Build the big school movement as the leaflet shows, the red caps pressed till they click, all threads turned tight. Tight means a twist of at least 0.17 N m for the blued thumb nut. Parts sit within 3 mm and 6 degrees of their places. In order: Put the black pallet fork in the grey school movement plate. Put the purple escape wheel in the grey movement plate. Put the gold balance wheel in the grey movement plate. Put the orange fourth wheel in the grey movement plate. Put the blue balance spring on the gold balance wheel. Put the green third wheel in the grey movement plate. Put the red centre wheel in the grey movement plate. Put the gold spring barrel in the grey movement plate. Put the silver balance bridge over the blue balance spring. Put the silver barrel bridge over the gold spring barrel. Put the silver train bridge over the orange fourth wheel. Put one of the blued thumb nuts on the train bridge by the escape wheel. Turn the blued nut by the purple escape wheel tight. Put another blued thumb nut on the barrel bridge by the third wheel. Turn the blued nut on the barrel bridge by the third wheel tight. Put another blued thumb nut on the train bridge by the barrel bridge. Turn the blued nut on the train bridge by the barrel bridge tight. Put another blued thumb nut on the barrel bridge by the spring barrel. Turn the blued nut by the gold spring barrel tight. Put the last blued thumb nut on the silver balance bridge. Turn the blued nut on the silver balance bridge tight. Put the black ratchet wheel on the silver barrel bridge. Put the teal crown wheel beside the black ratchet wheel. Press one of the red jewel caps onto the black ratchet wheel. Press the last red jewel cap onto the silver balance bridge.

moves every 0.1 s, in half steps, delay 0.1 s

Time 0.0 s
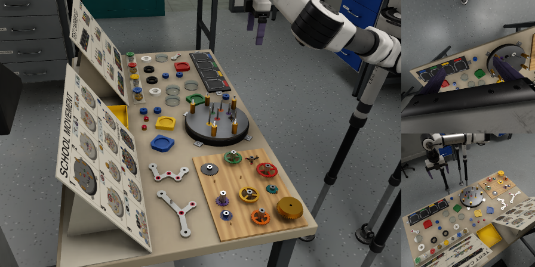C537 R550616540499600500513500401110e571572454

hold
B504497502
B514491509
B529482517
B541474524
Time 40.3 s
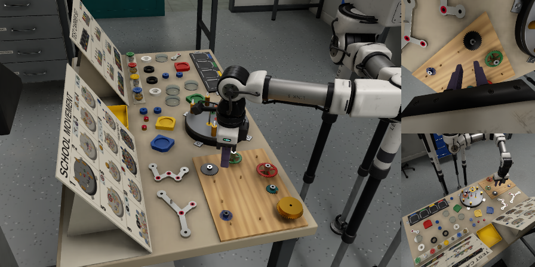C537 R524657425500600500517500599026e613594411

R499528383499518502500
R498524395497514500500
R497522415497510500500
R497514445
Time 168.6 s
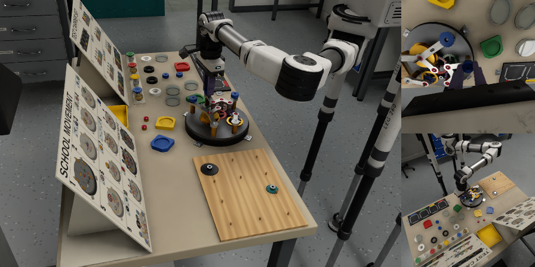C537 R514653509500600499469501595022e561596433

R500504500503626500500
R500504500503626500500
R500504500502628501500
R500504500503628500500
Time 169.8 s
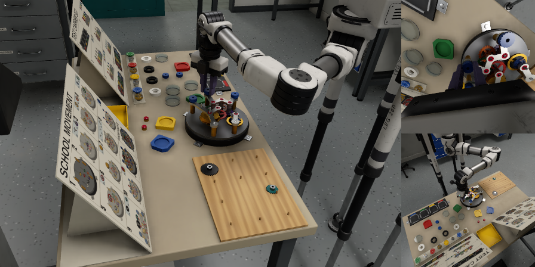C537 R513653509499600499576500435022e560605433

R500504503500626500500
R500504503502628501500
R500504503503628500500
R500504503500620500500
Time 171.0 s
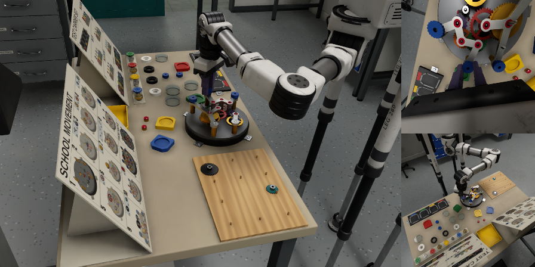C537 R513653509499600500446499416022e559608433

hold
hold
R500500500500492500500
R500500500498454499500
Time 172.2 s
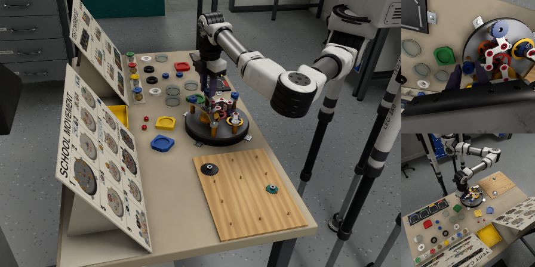C537 R513653509500600500571500430031e560606433

R502500501500376500500
R501500498500376500500e503492500
R501500498500376500500
R500500500500376500500
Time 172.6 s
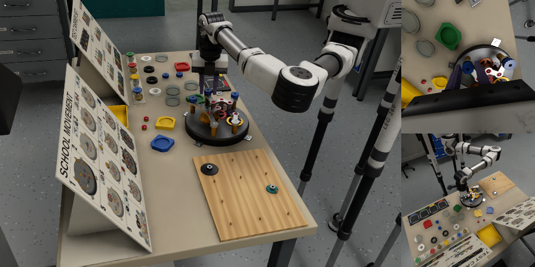C537 R514653509500600500600500508031e560603433

R502500501500374500500e501488498
R502502501500374500500
R502500501500376500500
R500502500498376499500
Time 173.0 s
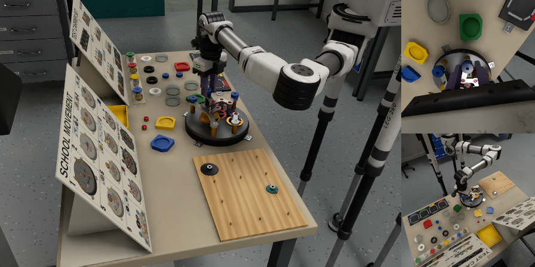C537 R514653509500600500550500587031e561600432

R500500500498376499500
R499500502500376500500
R499500502500376500500
R499498502500374500500
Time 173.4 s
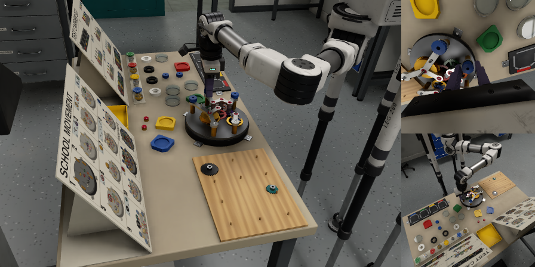C537 R514653510500600500468500595031e561596433

R500500500498382499469e502488501
R500500500500422500500
hold
hold
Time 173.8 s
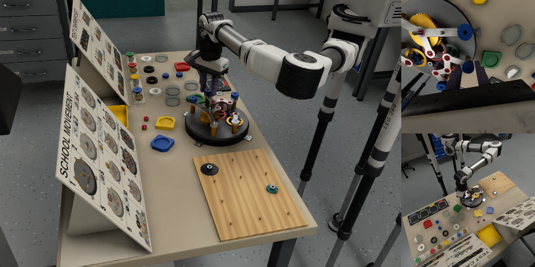C537 R514653510500600500416500554023e561595433

hold
hold
R500498500500508500500
R500498500500548500500
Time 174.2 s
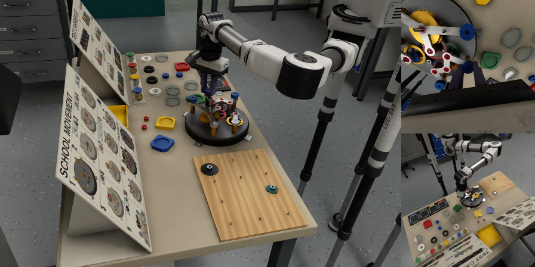C537 R514653510500600500416500554022e561595433

R501498498500592500500
R501498498500618500500
R501498498500624500500
R500498500502626501500
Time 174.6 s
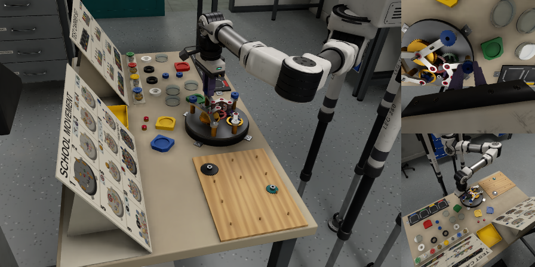C537 R514653510500600500463500593022e561596433

R500498500502626501500e500524497
R500498500502626501500
R500498500502626501500
R500498500503626500500
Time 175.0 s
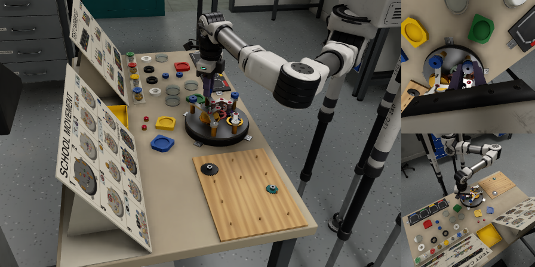C537 R514653509500600499547501588022e561600433

R499498502503624500500
R499498502503624500500
R499498502503626500500e499518502
R499498502503626500500
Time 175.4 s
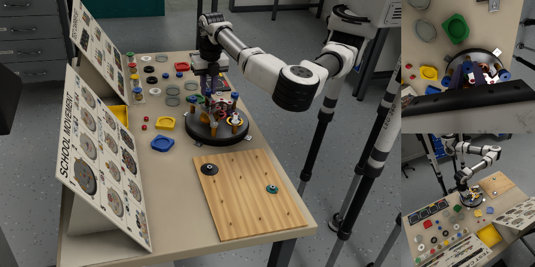C537 R513654509500600499597500522022e560602433

R500498503503626500500
R500498503503626500500
R500498503503626500500
R500498503503624500500
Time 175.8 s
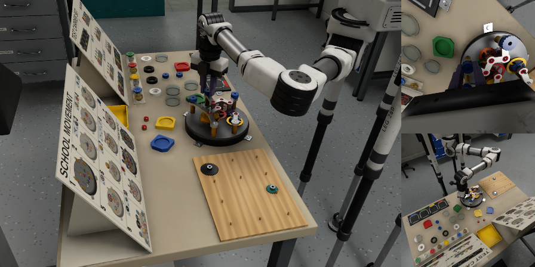C537 R513654509500600499580500440022e560605433

R500498503503624500500
R502498504502626501500
R502498504502626501500
R502498504502626501500
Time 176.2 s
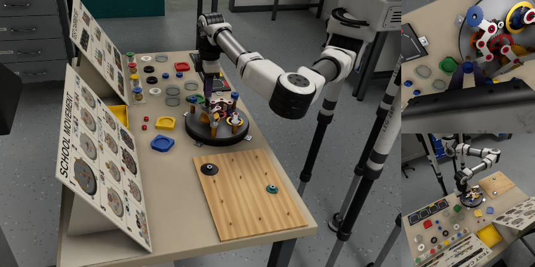C537 R513654509500600500496500400022e559608433

R502498504501618498500
R502498501501578498500
R502498501
hold
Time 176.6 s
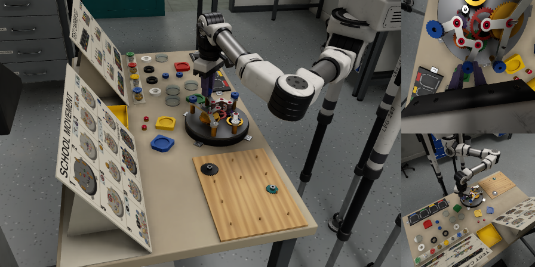C537 R513654510500600499444499417022e559609433

hold
R502498501502500501510
R502498501503500500509
R502498501501500498500
hold
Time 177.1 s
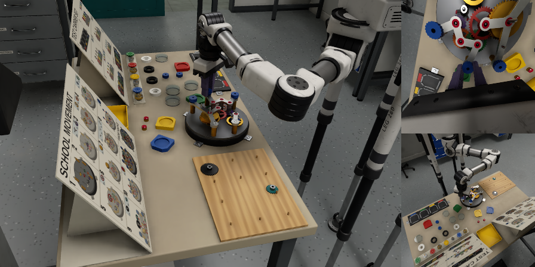C537 R513654510500600500444500417022e559609433

R500500500500500500500
hold
R500500500500474500500
R500500500500430500500
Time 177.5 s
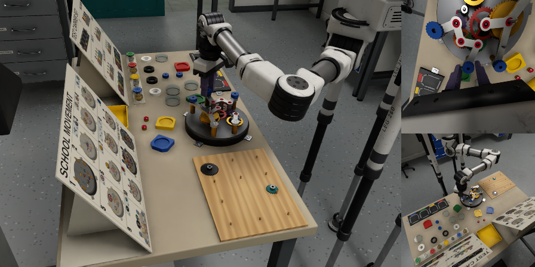C537 R513654510500600500444500417031e559609433

R500500500500392500500
R500500497500378500500
R500500497498376499500
R501500498498376499500e501494498
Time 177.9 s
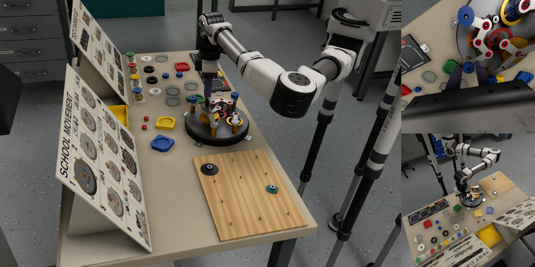C537 R513653509500600500523500403031e560606433

R500500500500374500500
R500500500500374500500
R501500498500376500500
R501500498500376500500
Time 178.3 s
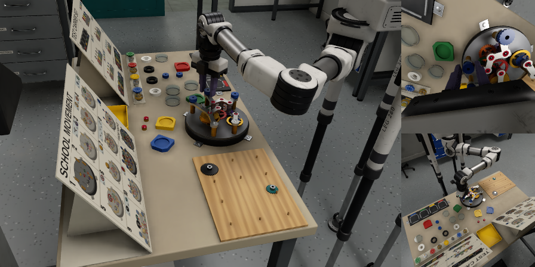C537 R513653509500600500584500445031e560605433

R501500498500376500500
R501500498500376500500
R503500500500376500500
R502500501500374500500
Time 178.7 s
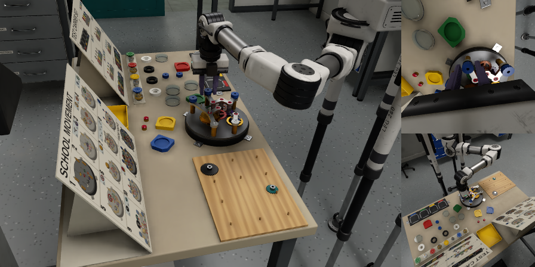C537 R514654509500600500596500527031e561601432

R500500503501374498500e502486501
R500500500500376497500
R502500501498376499500
R502500501498376499500
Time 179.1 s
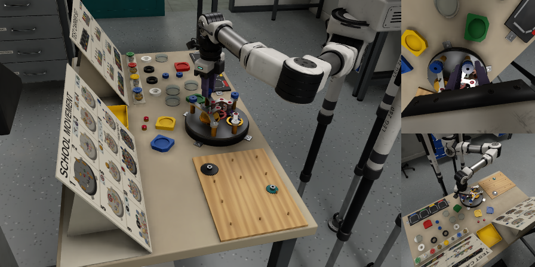C537 R514654509501600500533500594031e561596433

R500500503500376500500e503478502
R499500502500376500500
R500500500498376499500e503478502
R500500500498374499500
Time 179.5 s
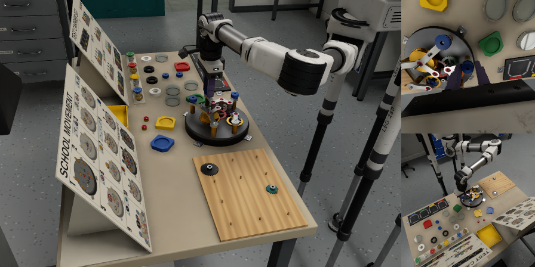C537 R514654510500600500460500592031e562592433

R500498500500400500469
R499498502499446502500
R500500500
hold
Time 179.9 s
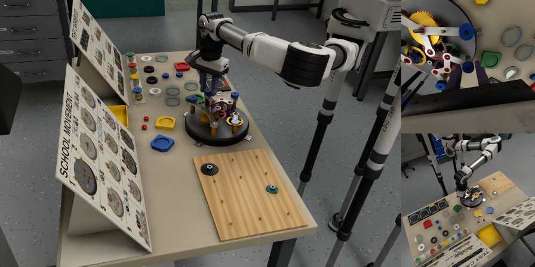C537 R514653510500600500417500556031e563588434

hold
hold
R500500500501526498500
R501500498500572500500
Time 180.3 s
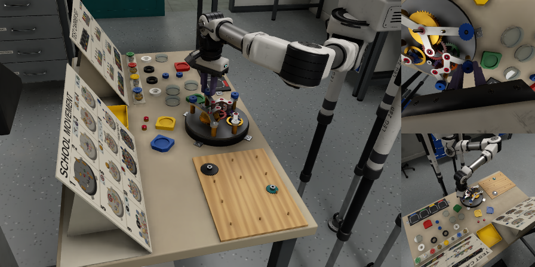C537 R514653510500600500418500557022e562588434

R501500498500608500500e496530495
R501500498500624500500
R500500500502626501500
R500500500502626501500
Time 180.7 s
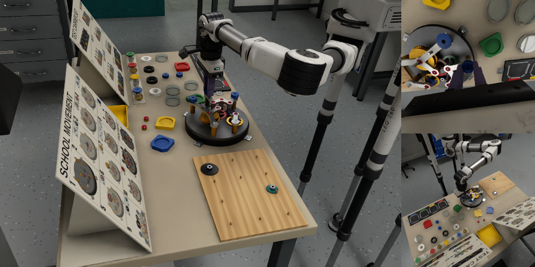C537 R514653510500600500487500599022e562593433

R500500500502624501500
R500500500503624500500
R499500502503626500500
R499500502503626500500
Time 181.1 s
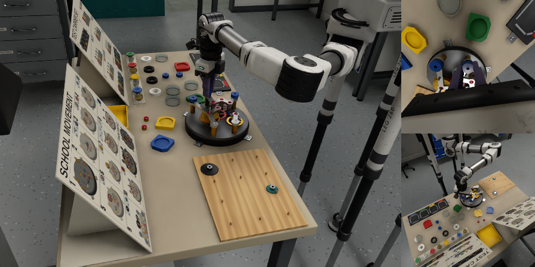C537 R514653509500600499558501582022e561596433

R499500502503626500500
R499500502503626500500
R499500502503626500500e496528499
R500500503503624500500
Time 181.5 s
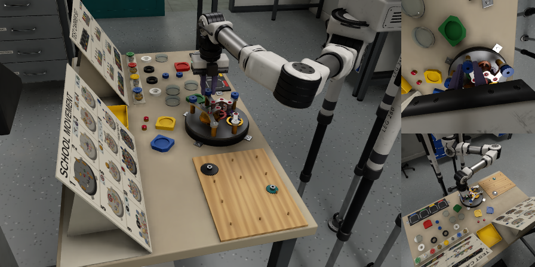C537 R513654509499600499600501509022e561600433

R499500504503624500500
R500500503501626498500e498520503
R500500503501626498500
R502500504501626498500
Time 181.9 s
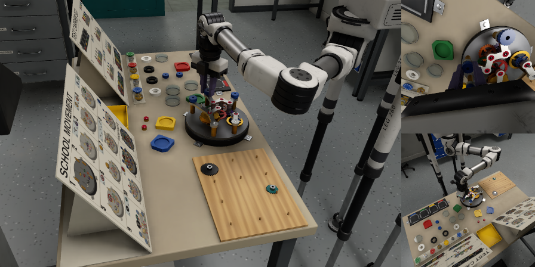C537 R513654509499600499572500430022e560604433

R502500504501626498500
R502500504501626498500
R502500504501624498500
R503500502501624498500
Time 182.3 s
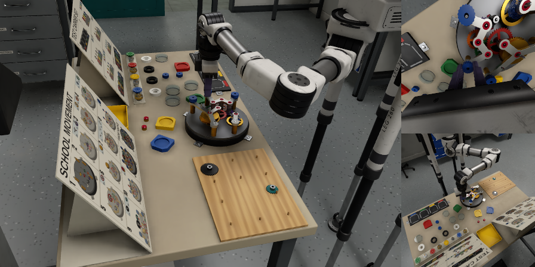C537 R513654509499600500483499401022e560607433

R503500502501600498500
R503500502501554498500
R502500501501518498500
hold
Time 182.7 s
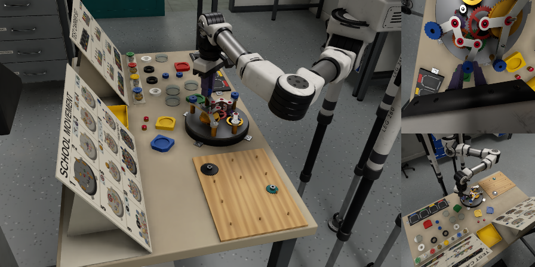C537 R513654510499600500442499418022e559608433

hold
R502500501501498498510
R502500501501498498509
hold
hold
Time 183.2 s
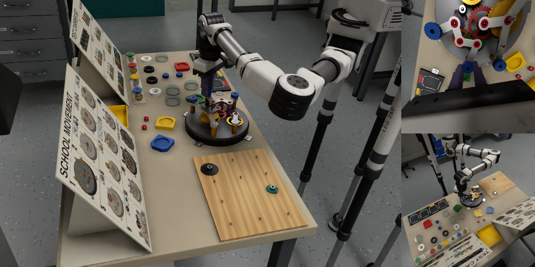C537 R513654510499600500442499419022e559608433

hold
hold
R500500500500492500500
R500500500500452500500
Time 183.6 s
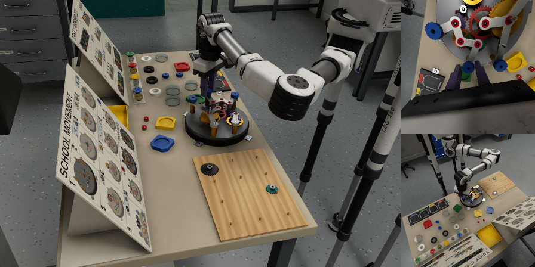C537 R513654510500600500442500418031e559609433

R501500498500408500500e500498500
R500500497498382499500
R500500497498376499500
R498500499498376499500
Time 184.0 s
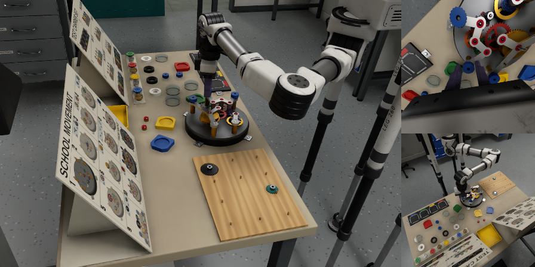C537 R513654509500600500511500401031e559607433

R501500498500376500500
R501500498500376500500
R501500498500376500500
R500500500500376500500
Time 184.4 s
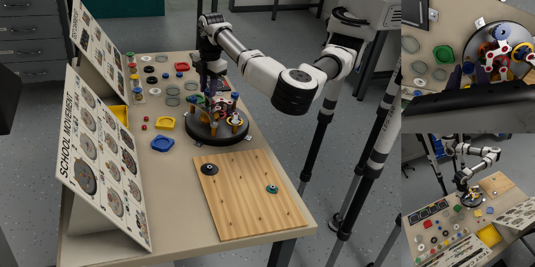C537 R513654509500600500582500443031e560604433

R501500498500374500500e504492498
R503500500500374500500
R503500500498376499500
R502500501498376499500
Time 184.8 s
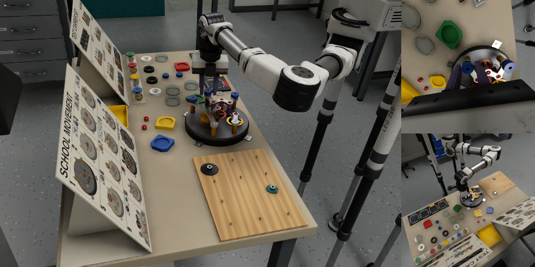C537 R514654509500600500599500515031e561602432

R500500500500376500500
R500500500500376500500
R500500500500376500500
R500500503500376500500e502484501
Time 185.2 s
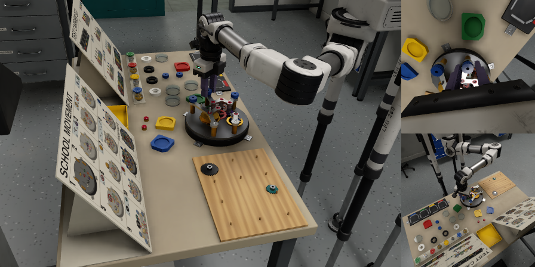C537 R514654509500600500545500589031e561597433

R500500503500374500500
R500498500500374500500
R500498500498376499500
R500500500498376499500
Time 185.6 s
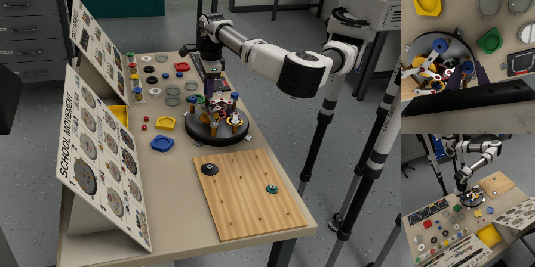C537 R514654509500600500472500596031e562594433

R499500502500384500469
R499500502500422500500
hold
hold
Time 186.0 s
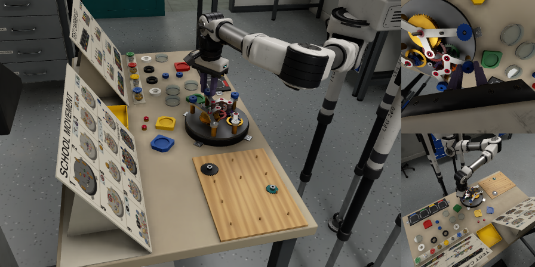C537 R514654510500600500419500558023e562589434

hold
hold
R500500500500508500500
R500500500500548500500e498518496
R501500498500592500500
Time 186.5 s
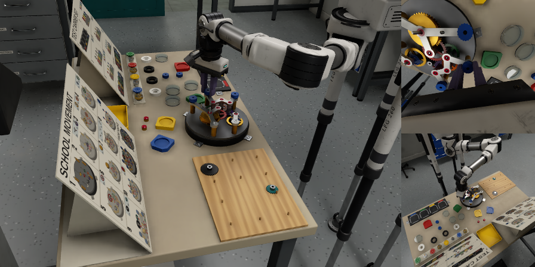C537 R514654510500600500420500560022e562588434

R501500498500618500500
R501500498500624500500
R500500500502626501500
R500500500502626501500
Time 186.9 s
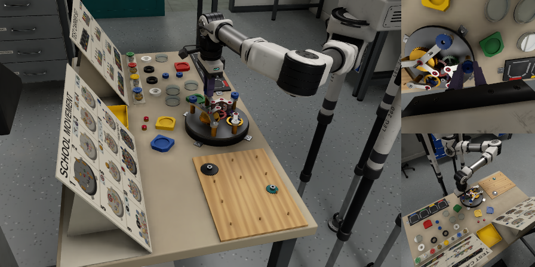C537 R514654510500600500478500598022e562593433

R500500500502626501500e498532496
R500500500503626500500
R500500500503624500500
R499500502503624500500
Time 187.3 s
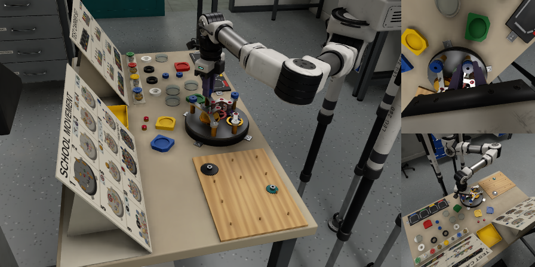C537 R514654509500600499568501573022e561599433

R499500502503626500500
R499500502503626500500
R499500502503626500500
R500500503503626500500
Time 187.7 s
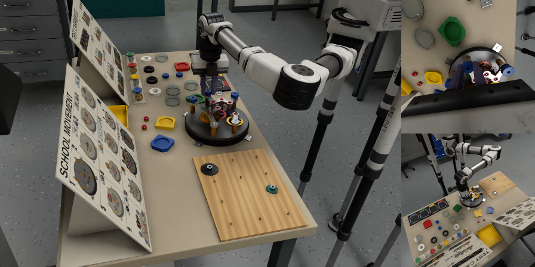C537 R513654509500600499600500496022e561602433

R500500503503626500500
R500500503501624498500
R500500503501624498500e495520504
R500500503503626500500
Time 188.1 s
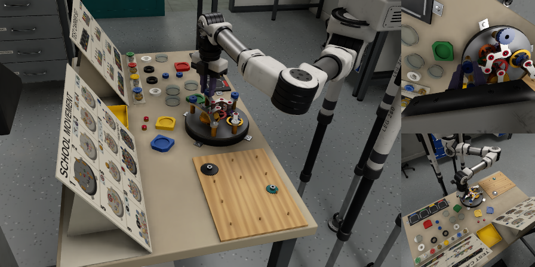C537 R513654509500600499570500429022e560604433

R502500504503626500500
R502500504503626500500
R502500504502624501500
R502500504502618501500
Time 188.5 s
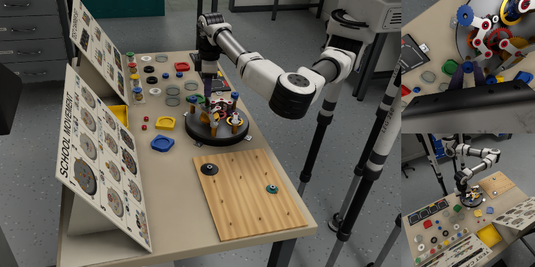C537 R513654509500600500492500400022e559608433

R502500501503578500500
R502500501501536498500
hold
hold
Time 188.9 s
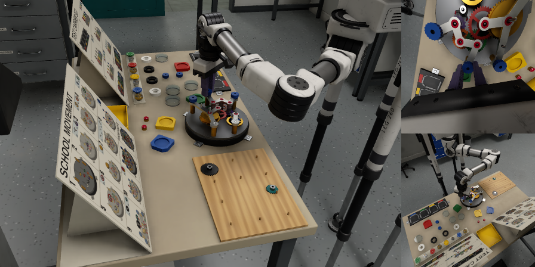C537 R513654510500600500442500419022e559609433

R500500503500504500510
R500500503500504500508
hold
hold
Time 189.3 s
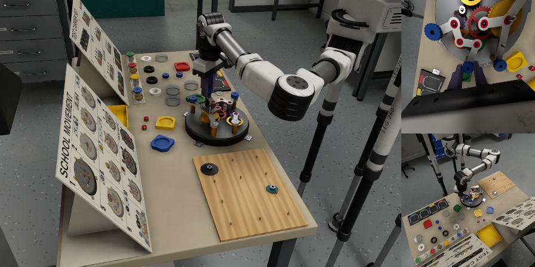C537 R513654510500600500440500420031e559609433

R500498500502500501505
R499482502
R497466508500496500500
R489466524498480499500
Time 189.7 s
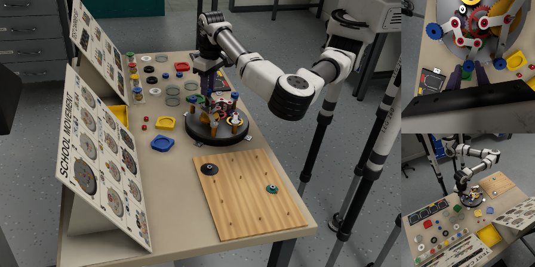C537 R513652510500600501440500420030e559609433

R481480544498458499500
R473496565500430500500
R467508578500408500500
R468518581500394500500e441492563
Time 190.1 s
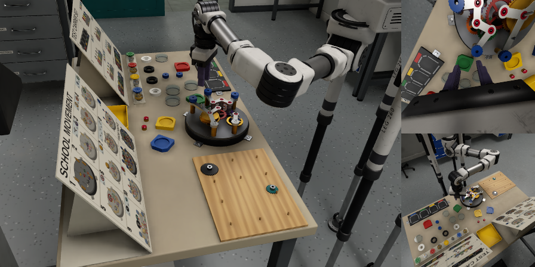C537 R509648520500600500471500404037e552604439

R470522575500390500500e449500559
R472522569500390500500
R473524565500390500500
R472518562499390502500
